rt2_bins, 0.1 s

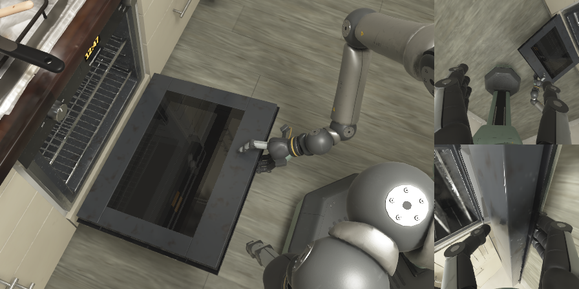R 307 -415 386, 69 -35 -64, -47 46 -75, 58, tips 0 -38 145, 23 37 146, 0 38 147, -23 40 147. L 560 -22 998, 0 0 -100, 0 -100 0, 126, tips 0 76 145, 23 -74 147, 0 -74 147, -23 -74 147. Camera 692 -45 1578, -23 -34 -91, -91 40 8

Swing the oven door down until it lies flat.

0 127 129 116 128 128 128 130 128 130 128 128 126 128 128 127 128 128 126 127 128 128 128 128 128 128 0 128 128 128 128 128 128 128 128 128 128 128 128
